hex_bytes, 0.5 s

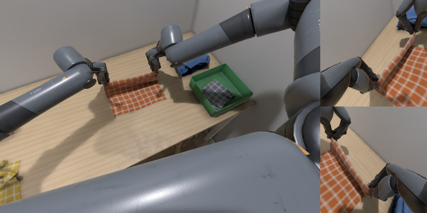R -26 546 485, 5 99 -14, -61 14 78, 0, tips 17 38 124, 24 51 125, 6 49 125, -13 47 121. L -250 547 408, 6 99 -16, -1 -16 -99, 0, tips 16 -38 125, 24 -52 125, 6 -51 126, -13 -48 121. Base. Camera 660, 0 89 46, 100 0 0

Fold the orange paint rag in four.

8537249B591B82B80DFFF80080080080080080080080080080080080084C9079C16FC87C802FF5800800800800800800800800800800800800800800800
